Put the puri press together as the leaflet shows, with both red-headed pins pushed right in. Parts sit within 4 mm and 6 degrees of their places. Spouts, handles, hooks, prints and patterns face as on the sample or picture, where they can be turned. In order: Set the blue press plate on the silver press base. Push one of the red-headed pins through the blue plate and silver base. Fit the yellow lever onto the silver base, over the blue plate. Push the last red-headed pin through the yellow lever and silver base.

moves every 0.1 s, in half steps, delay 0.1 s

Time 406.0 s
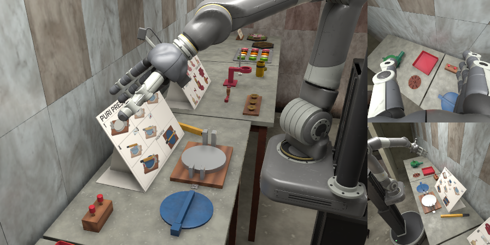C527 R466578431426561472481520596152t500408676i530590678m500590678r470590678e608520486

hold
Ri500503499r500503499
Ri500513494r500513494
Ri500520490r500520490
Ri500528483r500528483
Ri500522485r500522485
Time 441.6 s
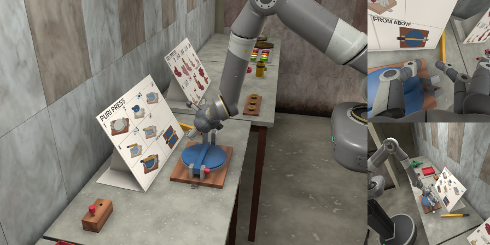C527 R508664566466569564553458573033t500470676i530623659m500527678r470623659e560526496

R484512606470508499500
R486514600468506500500
R493514592470504502500
R497516580472502502500
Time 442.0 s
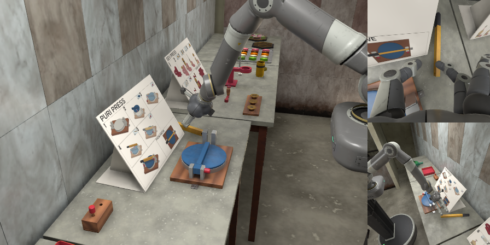C527 R505668588469582549557475578033t500470676i530622659m500527678r470622659e563531509

R502516569475502503500
R503518557477502502500
R504518544482502503500
R503516532485500503500
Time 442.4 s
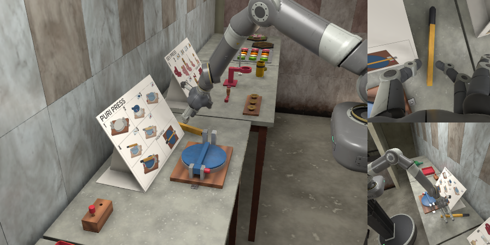C527 R505672602469588535558489580033t500470676i530622659m500527678r470622659e565540520

R503514518490500502500
R501510509494500502500
R499506503
hold
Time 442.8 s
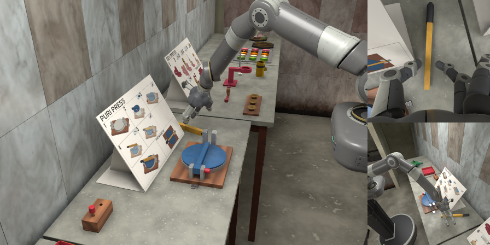C527 R505674604468590529558494581033t500470676i530622659m500527678r470622659e567544524

hold
hold
R497520502
R493540505
R493550507
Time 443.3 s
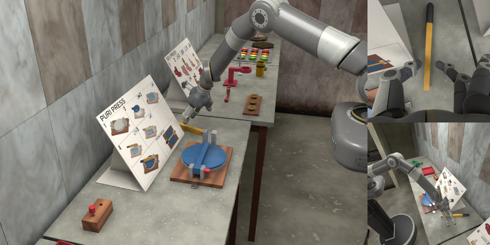C527 R505677605468590529558494581033t500470676i530622659m500527678r470622659e566547525

R493542507t500505500i500502498m500496500r500502498
R495530503t500513500m500488500
R497518502
R498508501t500504499m500496499
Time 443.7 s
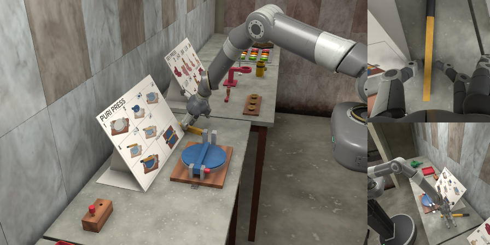C527 R504685606468590529558494581021t500477676i530622660m500521678r470622660e565554527

Rt500511495i500500499m500484493r500500499
Rt500519491i500497502m500471485r500497502
Rt500526487i500494505m500462479r500494505
Ri500494504m500462479r500494504
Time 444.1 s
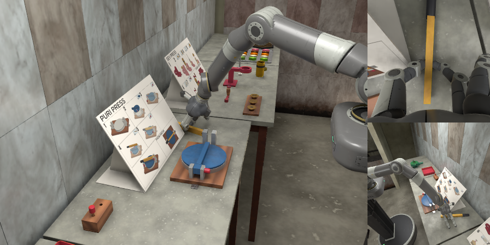C527 R503686606468590529558494581012t500481675i530616664m500516677r470616664e565554527

Rt500526487i500495503m500462478r500496503
Ri500496503r500496503
Ri500492505r500493504
Rr500496502
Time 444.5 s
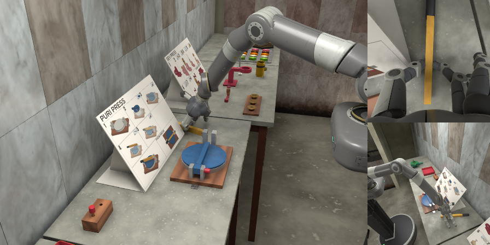C527 R503686606468590529558494581011t500482675i530611668m500516676r470611668e565554527

Ri500497502r500498501
R501496502i500497502r500495503
R501482502
R506466501i500499501
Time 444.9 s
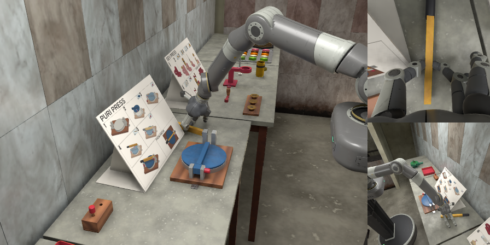C527 R504685606468590529558494581011t500482675i530604672m500516676r470605672e565553527

R524448503498498501500
R548436506498492501500
R575434506500482500500i500503498r500499500
R590436501500472500500
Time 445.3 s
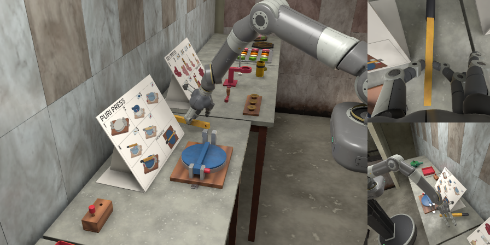C527 R511674607466590528554495584011t500482675i530605673m500516676r470601674e575540530

R595438486498464501500
R590442469498460501500r500497501
R577450446500456500500
R559460427500452500500r500496502
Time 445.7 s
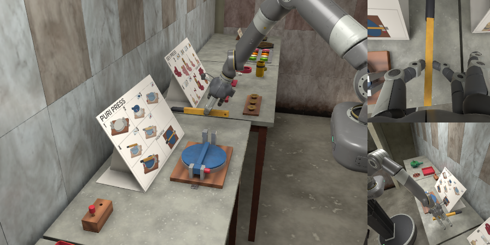C527 R531662602460590518530494595011t500482675i530605672m500516676r470599675e599524536

R535470413498450501500
R513478410498448501500
R497488412497446499500
R487494414497446499500e506494498
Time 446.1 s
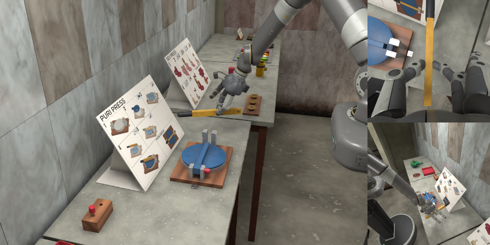C527 R537656584456590503492493599011t500482675i530605672m500516676r470596676e610518535

R479496420498446501500e498500501
R476498427498446501500e493506505
R474502431498446501500e485512506
R471504433498446501500e479516505
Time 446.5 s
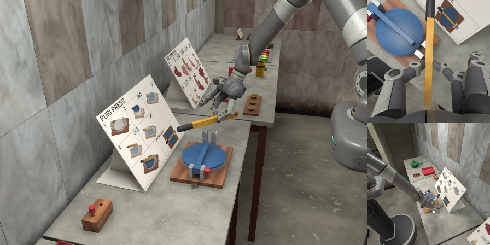C527 R533656566459590485453494588011t500482675i530605672m500516676r470596676e609518535

R468504437498446501500e475520505
R469506441497448499500e470522506
R469506448500452500500
R473506453500456500500
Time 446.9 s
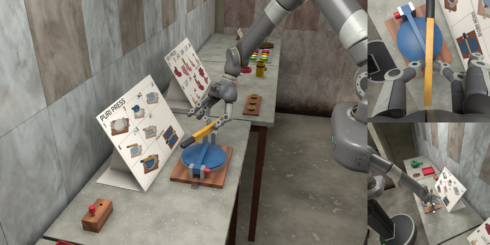C527 R526657552469590469422494562011t500482675i530605672m500516676r470596676e602522536

R475504461498460501500
R480506468498466501500
R484506477498474501500
R487506482498480501500
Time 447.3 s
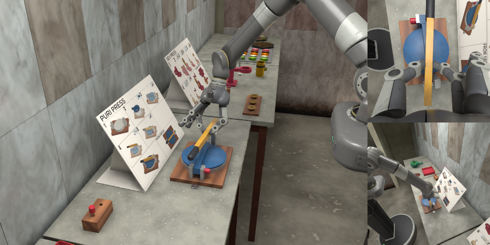C527 R522659544479590462407494537011t500482675i530605672m500516676r470596676e596527536

R492506488500486500500
R495504493500492500500
hold
hold
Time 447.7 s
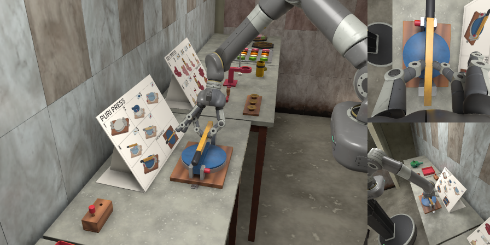C527 R520660542483590460404494528011t500482675i530605672m500516676r470596676e594529536

hold
R500500500491498501500
R501502502485498503500
R502504503489500505500
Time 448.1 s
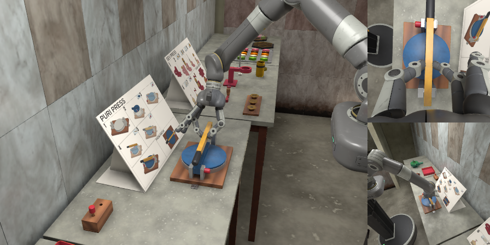C527 R520660542482588455404495527011t500482675i530605672m500516676r470596676e595531538

R501504502
R501508497
R499516498
R500524500
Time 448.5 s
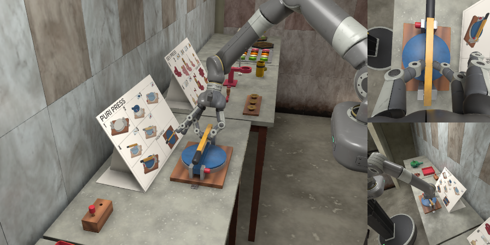C527 R520663542481587454404494527011t500482675i530605672m500516676r470596676e595534540

R500528500
R500524500
R500518500
R501510502500500500500
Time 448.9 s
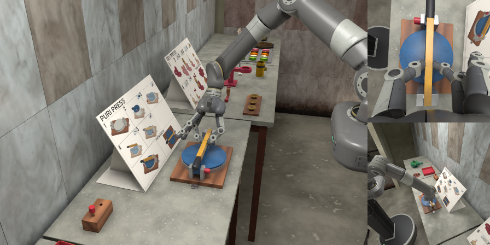C527 R520669542481586453404494527011t500482675i530605672m500516676r470596676e594538542

R501504502
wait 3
Rt500513495i500502499m500479491r500499500
R500498500t500499500i500501500m500499500r500499500
Rt500498500m500501500r500501500
Rt500498500m500502500r500501500
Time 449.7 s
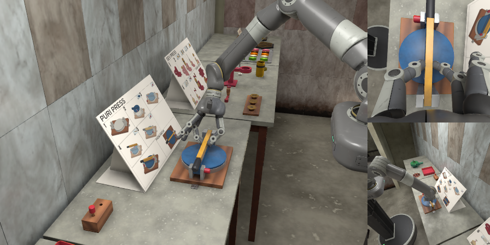C527 R520669542481587454404494527014t500480675i530606672m500517677r470595676e594538542

hold
Rt500499500i500501499m500501500r500501499
R500496500t500497500m500503500
R500482500t500493500i500508495m500506500r500515492
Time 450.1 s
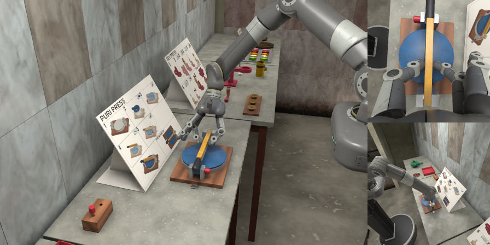C527 R520669542481586453404494527018t500478675i530603674m500520677r470596676e594538542

R497468495i500515489m500506501r500519489
R482464478502496499500t500495501i500514490m500505501r500518489
R464466455504492499500i500516487r500512491
R444470434509482503500m500502500r500510492
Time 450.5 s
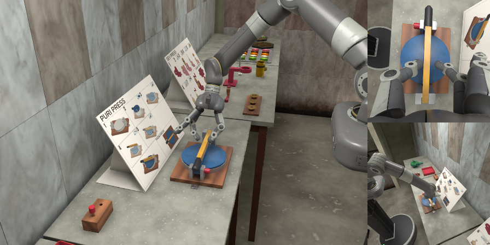C527 R516661537482587454403493525030t500472676i530613667m500526678r470618663e592532538

R434476419516470506500t500499500i500510492r500505495
R430480417520462508500i500508494r500505496
R429484418520460508500i500507494r500504496
R427486419523460508500
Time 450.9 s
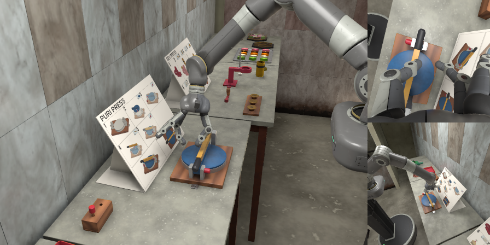C527 R501657519489592463401486497032t500471676i530622659m500527678r470623659e580528526

R429488418524460510500
R428490416524462513500
R426492418524462513500
R427492419524462513500
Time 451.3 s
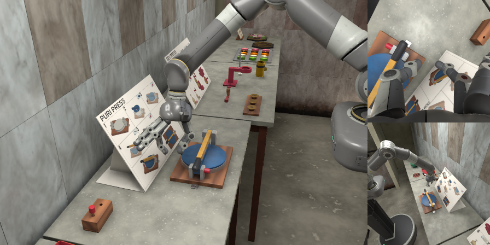C527 R485655501490597477408482464032t500471676i530625657m500527678r470624657e568526511

R426494418525464515500
R426494418523464516500
R424496419524464517500
R424498421524466517500
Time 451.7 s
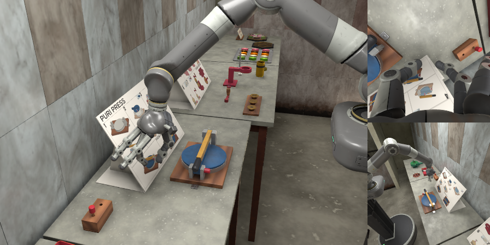C527 R468654484484598491425482437032t500471676i530625657m500527678r470625657e558527495

R424500419523466518500
R423502420524466520500
R423506424524468520500
R428506428521470520500
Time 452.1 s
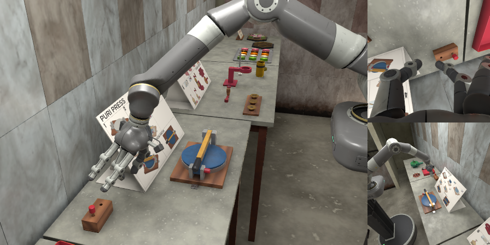C527 R450654466471596502446486417032t500471676i530625657m500527678r470625657e550532478

R434510436520472518500
R442512448517476517500
R450514456514480517500
R460516467512484514500
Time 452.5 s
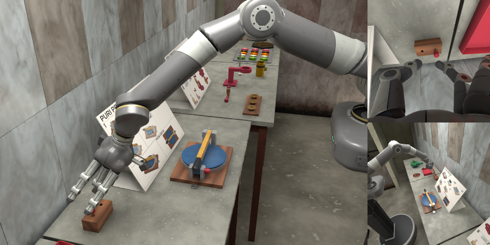C527 R436657453459591508465492407032t500471676i530625657m500527678r470625657e545539466

R470516477508488512500
R480516489506492508500
R491514497503496505500
hold
